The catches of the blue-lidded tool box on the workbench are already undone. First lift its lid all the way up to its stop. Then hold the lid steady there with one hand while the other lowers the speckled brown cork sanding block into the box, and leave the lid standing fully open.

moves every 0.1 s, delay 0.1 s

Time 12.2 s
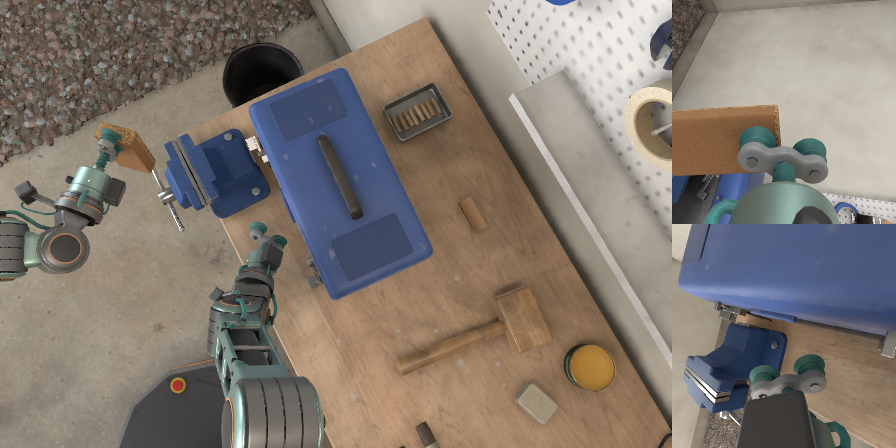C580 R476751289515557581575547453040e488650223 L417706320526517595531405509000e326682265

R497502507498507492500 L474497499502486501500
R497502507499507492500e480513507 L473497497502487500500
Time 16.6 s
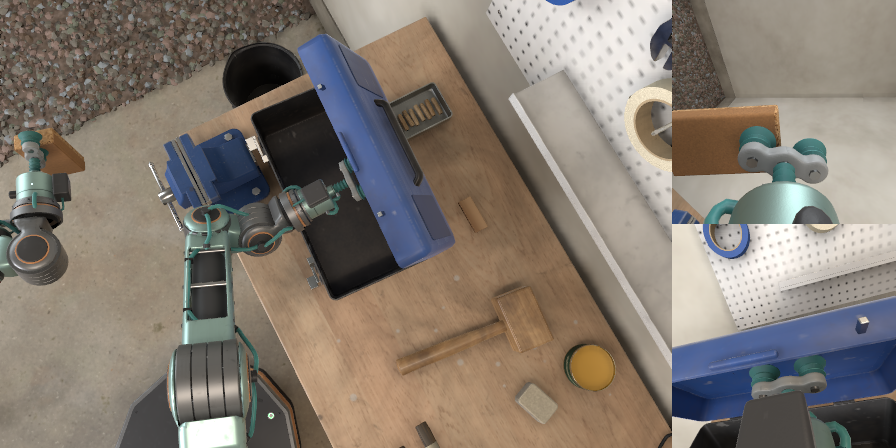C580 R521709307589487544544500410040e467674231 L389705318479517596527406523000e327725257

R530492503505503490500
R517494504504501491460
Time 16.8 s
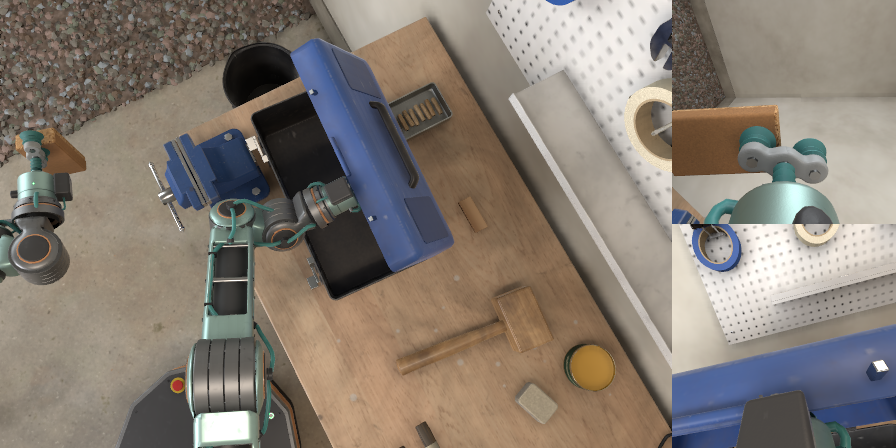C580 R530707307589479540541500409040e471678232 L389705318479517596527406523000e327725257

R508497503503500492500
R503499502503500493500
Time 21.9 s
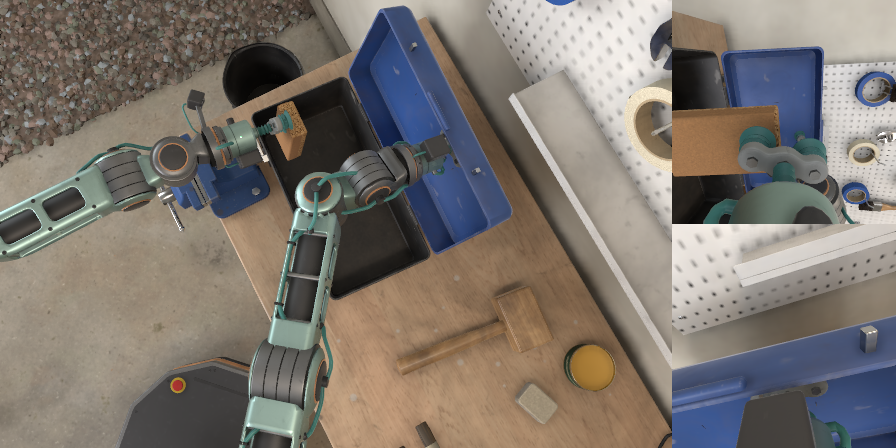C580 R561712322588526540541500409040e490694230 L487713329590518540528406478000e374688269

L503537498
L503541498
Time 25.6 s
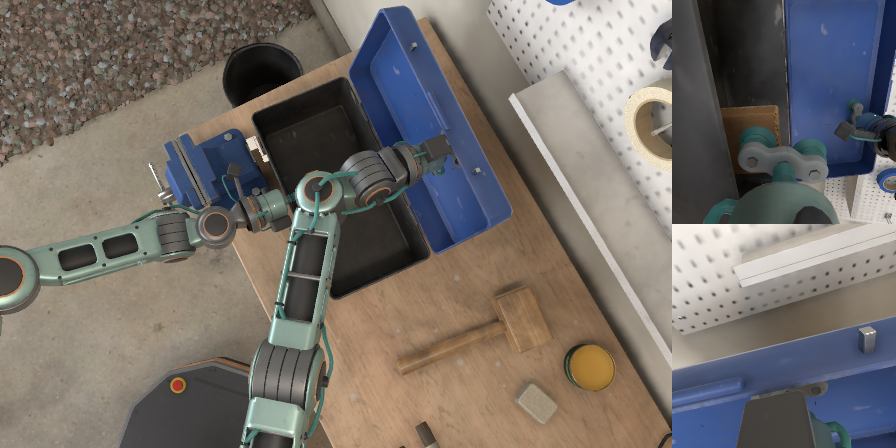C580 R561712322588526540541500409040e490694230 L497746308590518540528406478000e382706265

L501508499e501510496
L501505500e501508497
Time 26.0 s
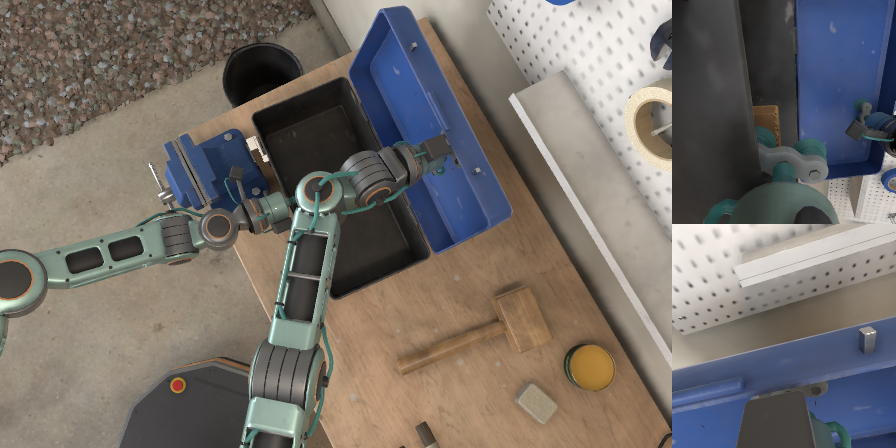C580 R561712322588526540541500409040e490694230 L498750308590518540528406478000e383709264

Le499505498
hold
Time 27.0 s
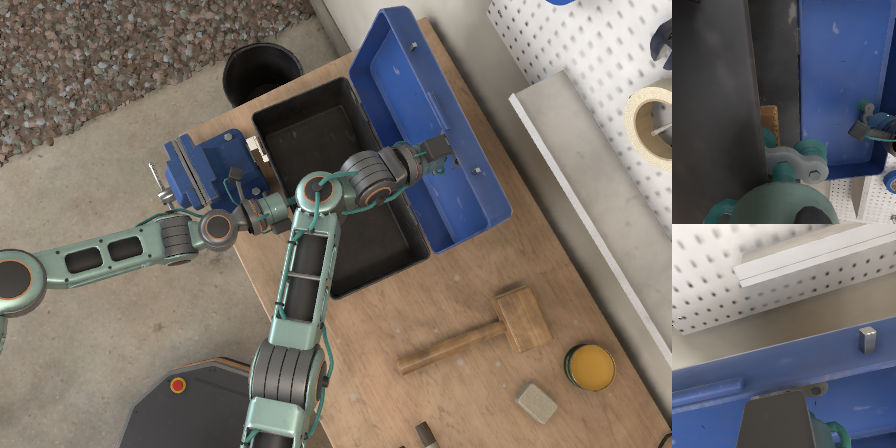C580 R561712322588526540541500409040e490694230 L497750308590518540529407479040e382709264

L499499499
L499495499
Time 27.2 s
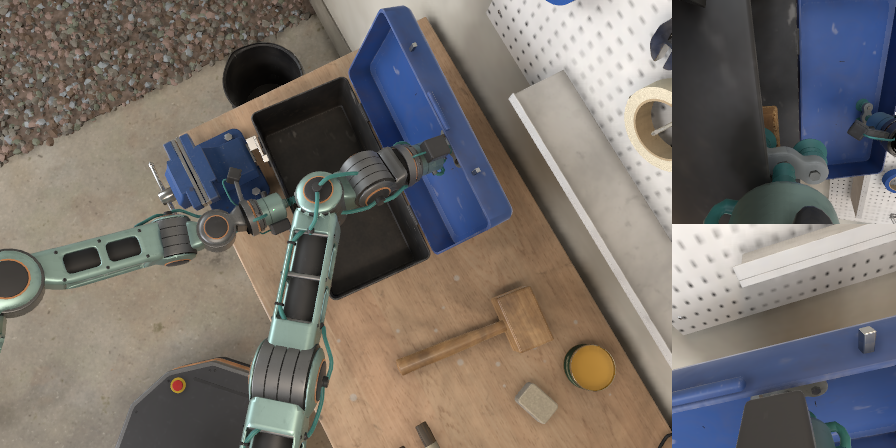C580 R561712322588526540541500409040e490694230 L496750308590518540528406479040e381710264

L499489500
L500479500
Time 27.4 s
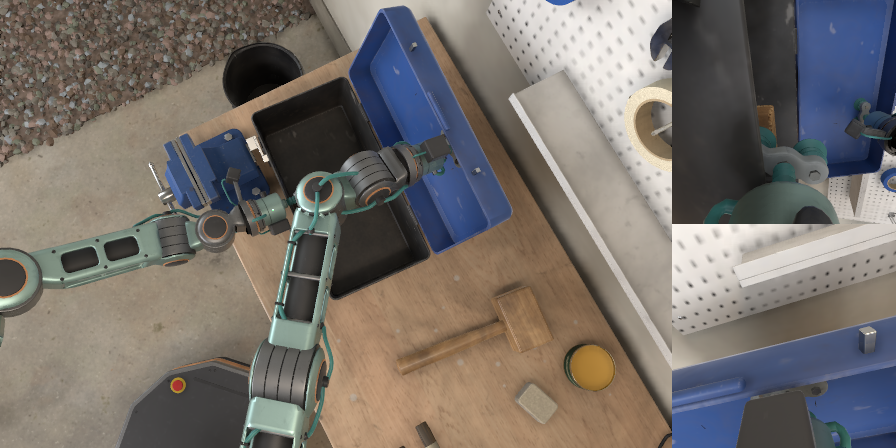C580 R561712322588526540541500409040e490694230 L496749307590518540528406478040e381709264

L499469499
L492463498
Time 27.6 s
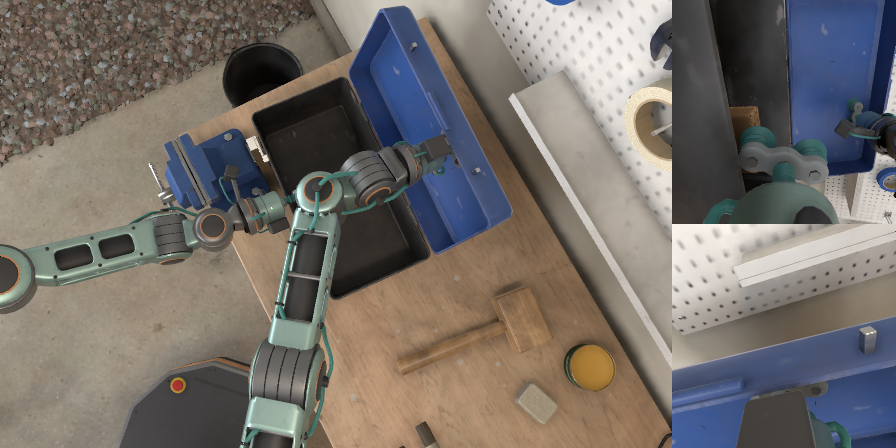C580 R561712322588526540541500409040e490694230 L496743307590518540528406478040e379707265

L482463496
L468468495
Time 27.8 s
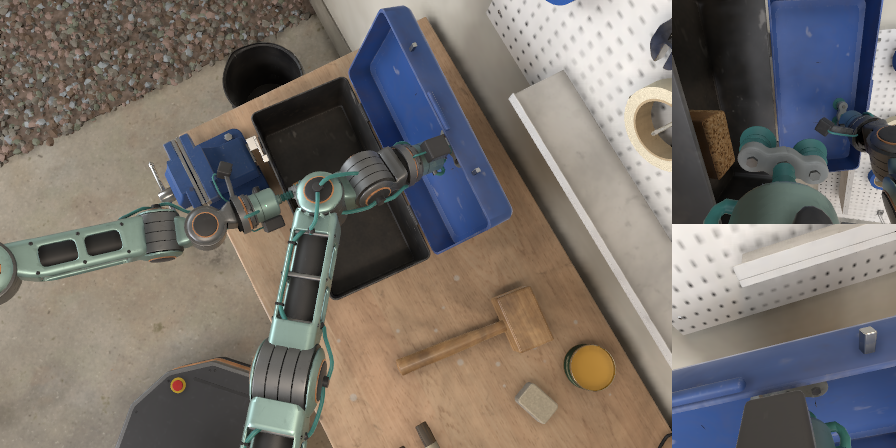C580 R561712322588526540541500409040e490694230 L493735307590518540528407478040e376701267

L456475494e451482508
R499500499e499491501 L449482494
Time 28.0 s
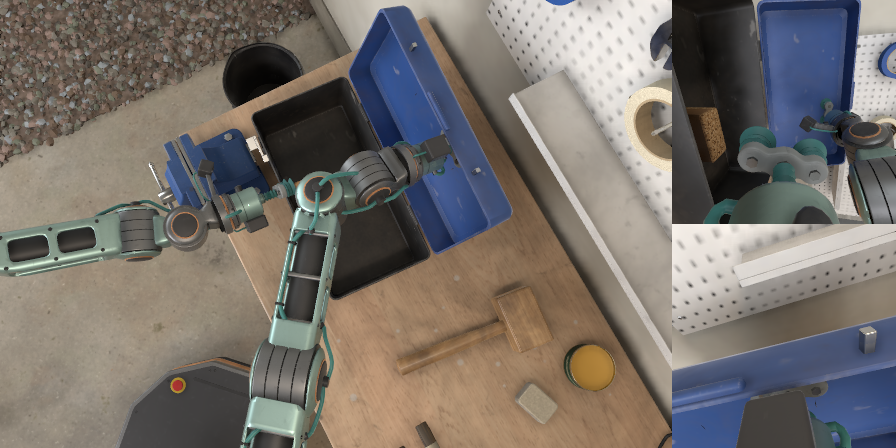C580 R561712322588526540541500409040e490694230 L485729305590518540528407478040e368695269

R496499497 L448488495
R486495494 L453492496
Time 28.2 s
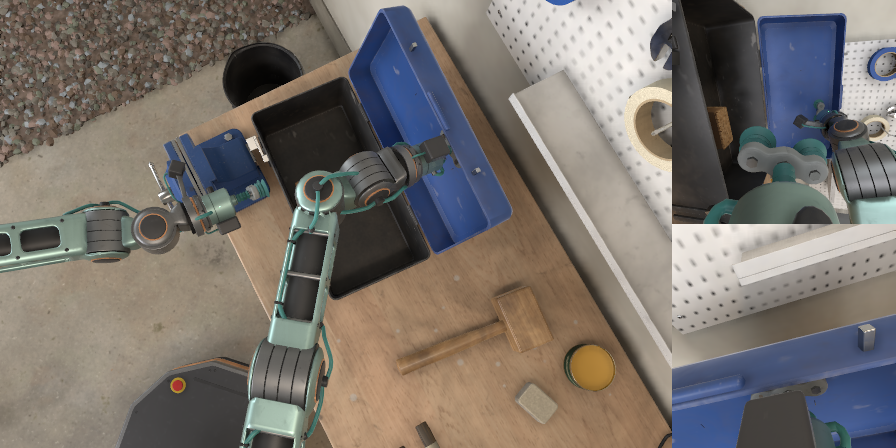C580 R561712321588526540541500409040e490693231 L474725304590518541528406478040e356692270

R475492490 L461495497
R466489486 L477498498
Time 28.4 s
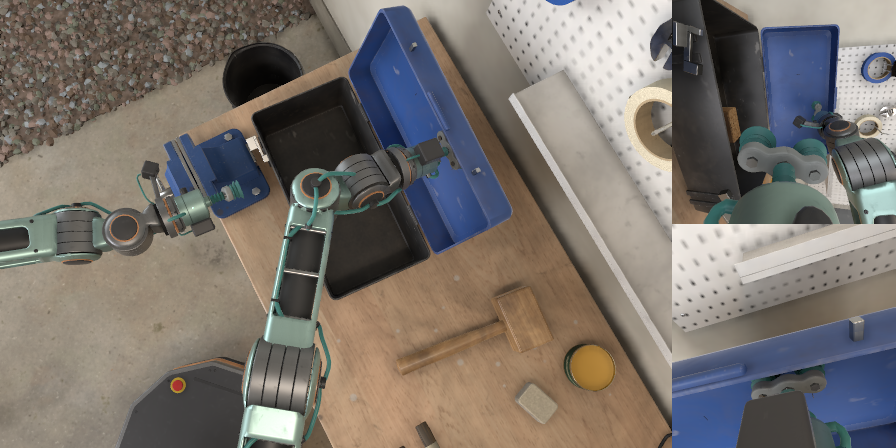C580 R557711320588526540541500409040e489684231 L464724303590518540528406478040e346689270

R461488484
R462488484500500500500
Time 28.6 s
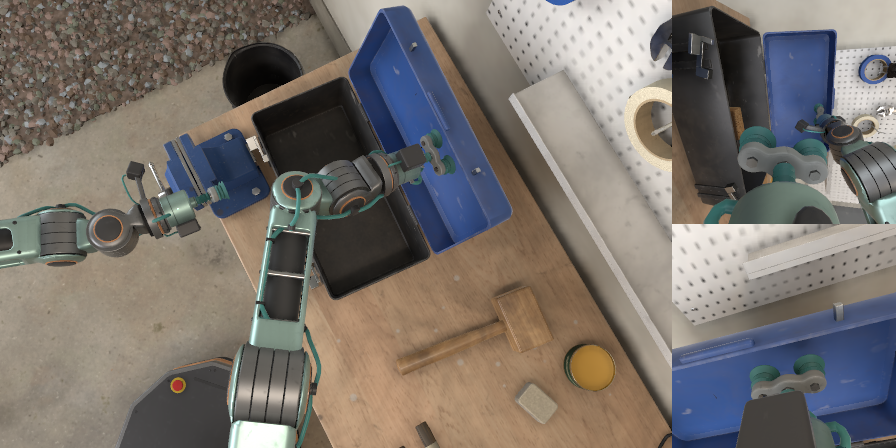C580 R549709316588526540541500409040e486672230 L460723303590518540528406478040e340688269

R466489484
R475492488
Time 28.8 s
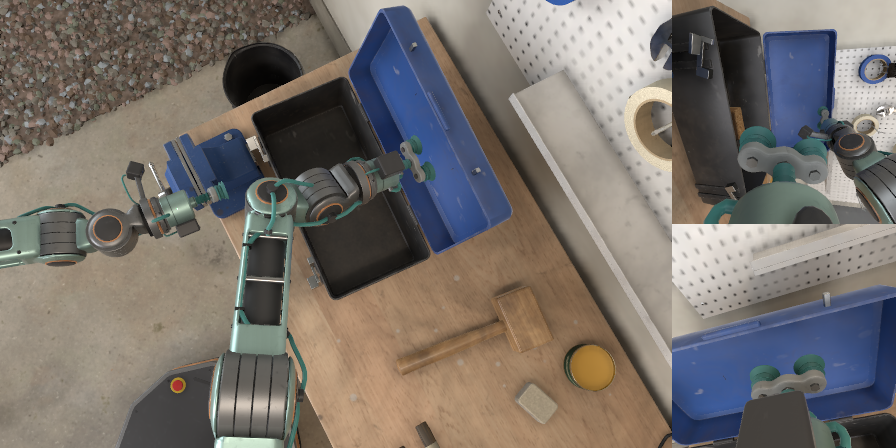C580 R541707313588525540541500409040e482663228 L460724303590518540528406478040e340688269

R484495492
R493498497 L499500500
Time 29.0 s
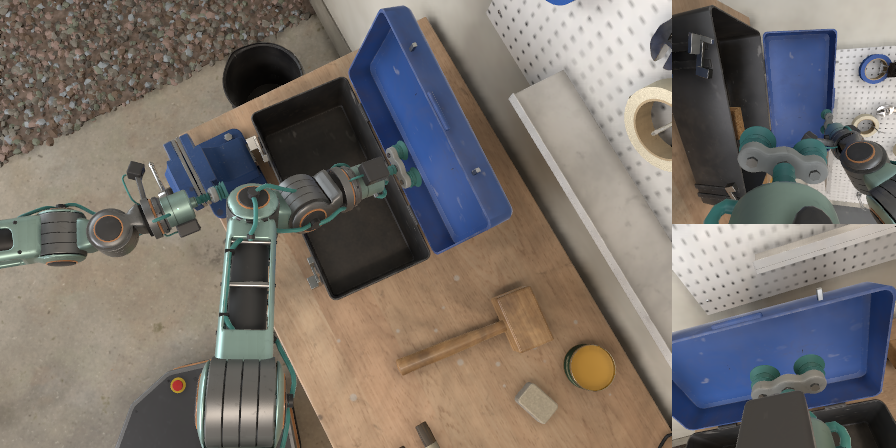C580 R536705310588526540541501409040e479658227 L460723303590518540528406478040e340688269

L500500500
R500501500
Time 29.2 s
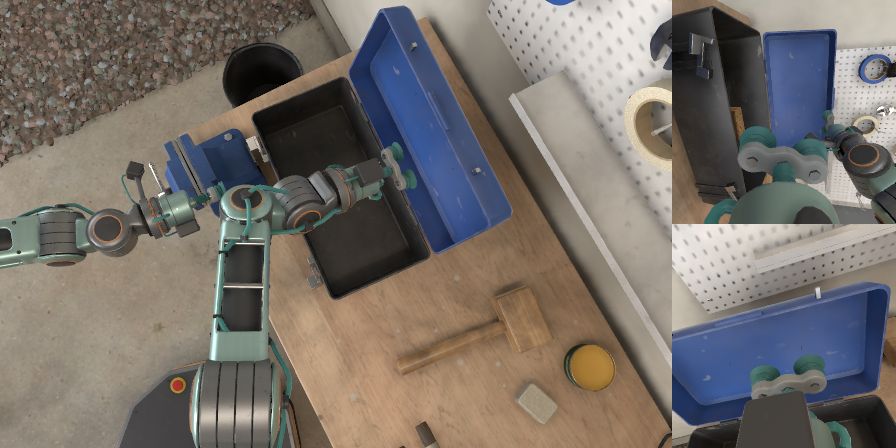C580 R535705310588526540541501409040e478657227 L460724303590518540528406478040e340688269

hold
hold
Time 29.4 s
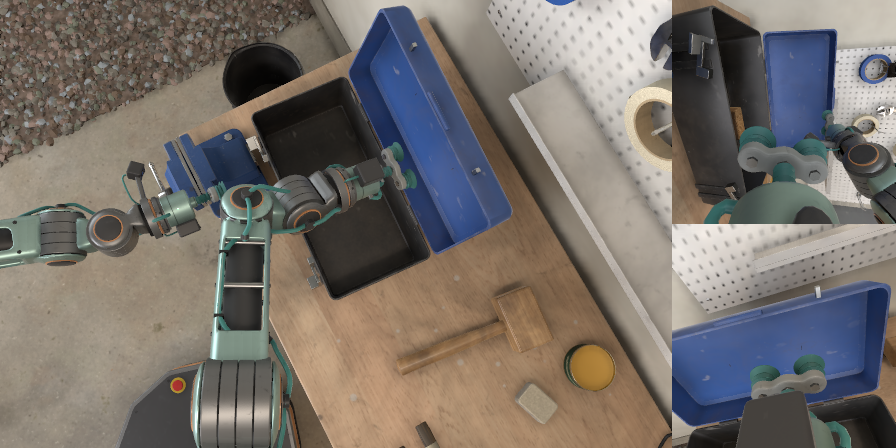C580 R535705310588526540541500409040e478657227 L460724303590518540528406478040e340688269

R500499500
L499501500
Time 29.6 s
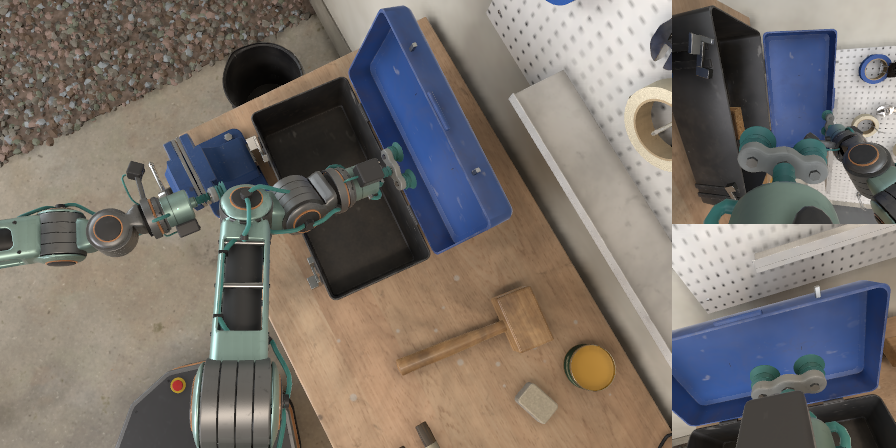C580 R535705310588526539541501409040e478657227 L460723303590518540528406478040e340688269

L499501501
hold
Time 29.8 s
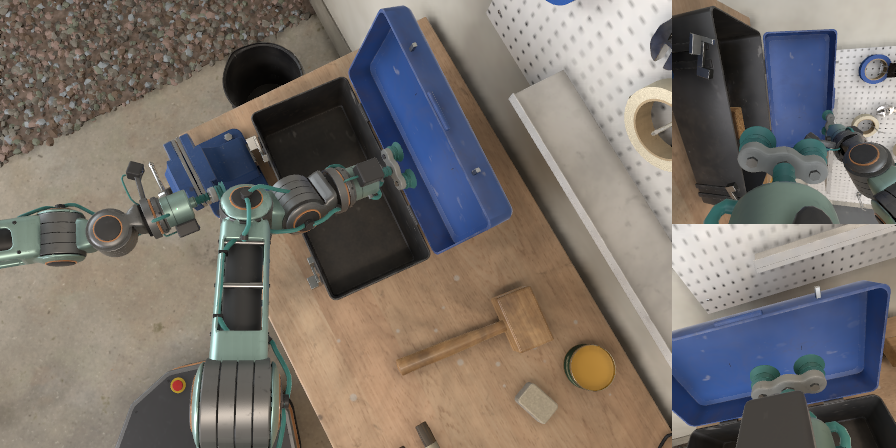C580 R535705310588526539541501409040e478657227 L460724303590518540528406478040e340688269

hold
hold
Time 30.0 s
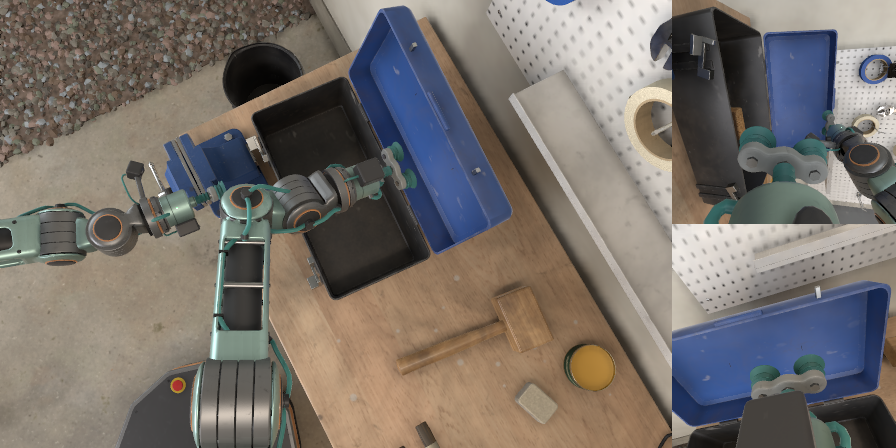C580 R535705310588526539541500409040e478657227 L460724303590518540528406478040e340688269

hold
hold
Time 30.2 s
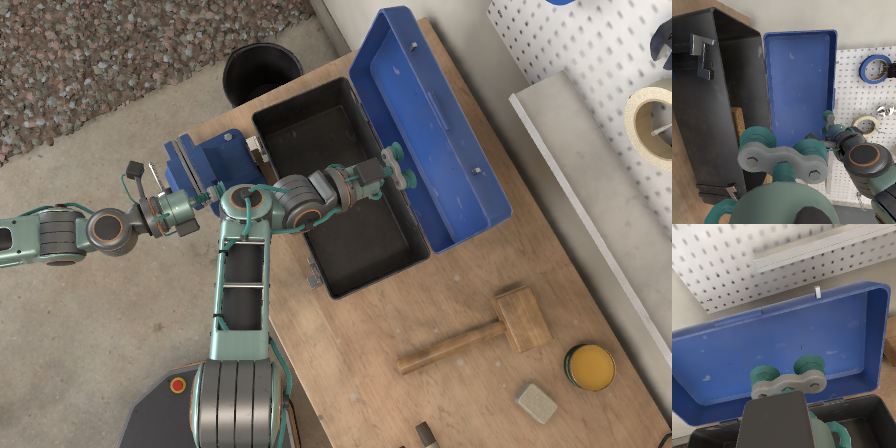C580 R535705310588526539541501409040e478657227 L460724303590518540528406478040e340688269

hold
hold
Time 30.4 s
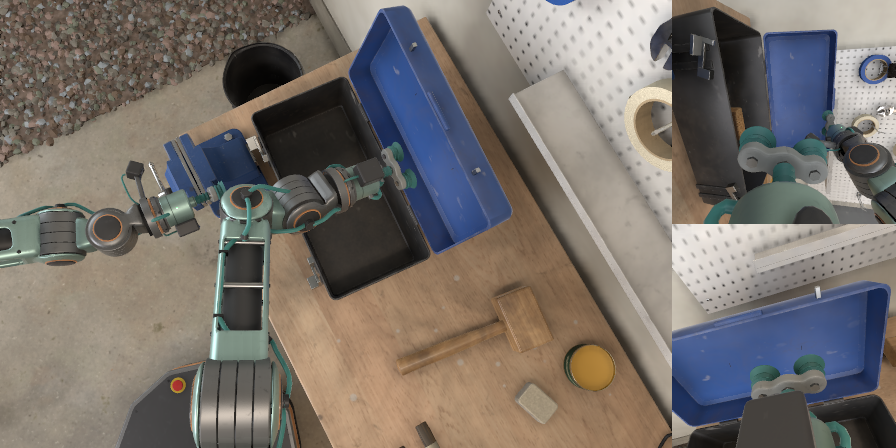C580 R535705310588526539541501409040e478657227 L460724303590518540528406478040e340688269

hold
hold
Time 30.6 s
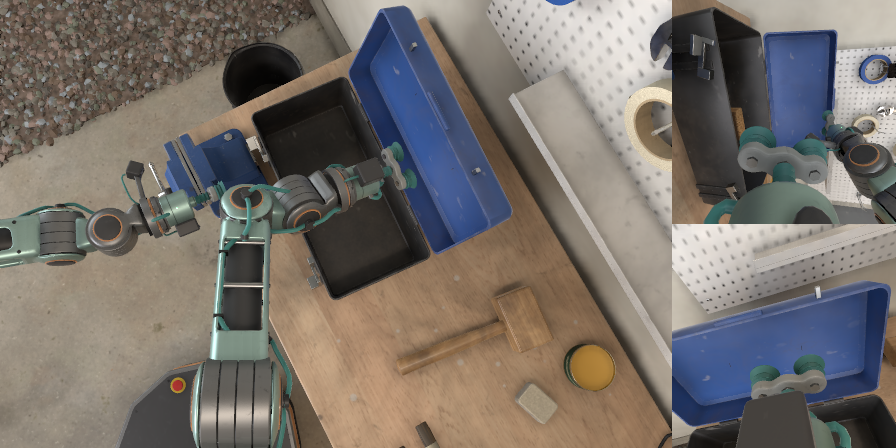C580 R535705310588526539541501409040e478657227 L460724303590518540528406478040e340688269

done
